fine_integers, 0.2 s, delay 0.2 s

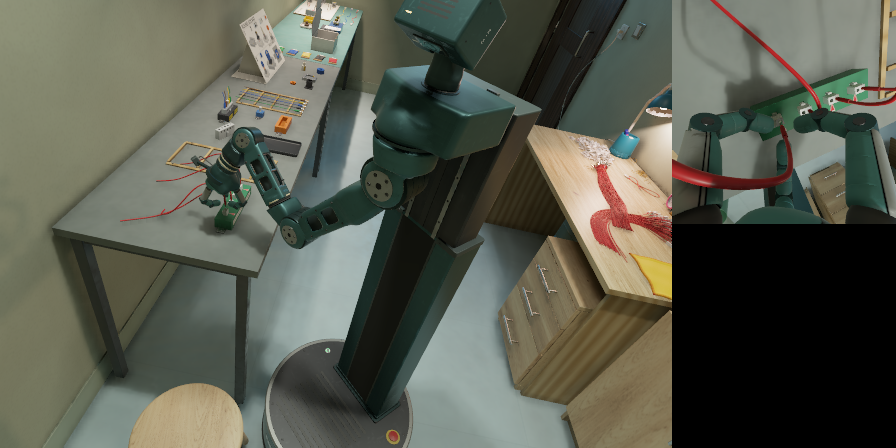R 215 -474 874, -14 -25 -96, -99 2 14, 26, tips 0 -22 137, 18 11 137, -19 11 136. Base. Camera 619 427 1620, -54 -56 -62, -79 58 16
21534,-47400,87384,20140,-20265,1209,2609,0,-2150,13669,1823,1052,13689,-1861,1074,13617,0,0,0

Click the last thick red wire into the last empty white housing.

21488,-47454,87275,20117,-20202,1239,1671,0,-1650,13669,1341,784,13634,-1461,874,13617,-15,0,1
